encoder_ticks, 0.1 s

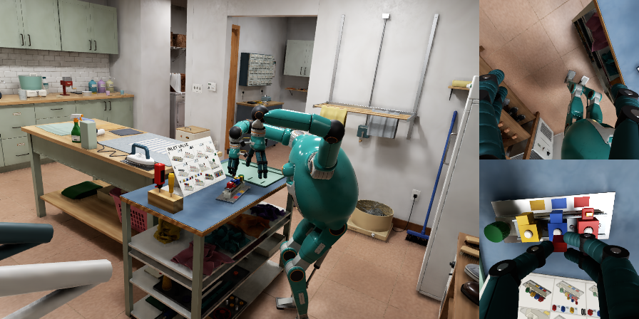R joints 112 46 -72 99 100 -96 13, 461 -52 971, -3 -6 -100, 43 90 -7, 11, tips 0 -15 146, 12 13 146, -12 14 147. L joints 21 136 7 91 -45 94 -58, 398 426 1155, 0 0 -100, 35 -94 0, 126, tips 0 75 145, 12 -74 147, -12 -74 147. Torso joints 427. Base. Camera 553 1732 1597, -6 -95 -29, -100 4 7
3325,2570,1229,3170,3187,951,2202,11,0,-15,146,12,13,146,-12,14,147,2291,3592,2128,3080,1536,3122,1387,126,0,75,145,12,-74,147,-12,-74,147,427,0,0,2048

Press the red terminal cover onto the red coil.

3342,2499,1226,3126,3178,948,2224,0,0,-5,142,12,5,143,-12,6,144,2293,3592,2128,3080,1537,3122,1387,126,0,75,145,12,-74,147,-12,-74,147,427,0,0,2048
